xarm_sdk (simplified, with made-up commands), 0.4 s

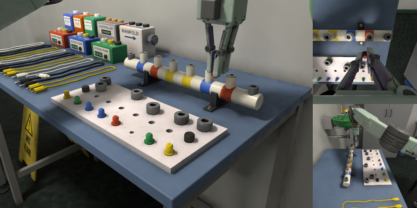R 739 -266 915, -1 0 -100, 3 -100 0, 11. Base. Camera 252 -593 1099, 62 66 -43, 72 -69 -2
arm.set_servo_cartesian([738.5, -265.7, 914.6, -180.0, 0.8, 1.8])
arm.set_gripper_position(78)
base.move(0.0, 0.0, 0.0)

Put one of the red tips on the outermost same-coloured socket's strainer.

arm.set_servo_cartesian([783.4, -276.8, 918.3, -180.0, 0.1, 1.7])
arm.set_gripper_position(63)
base.move(-0.2, 0.1, 0.0)
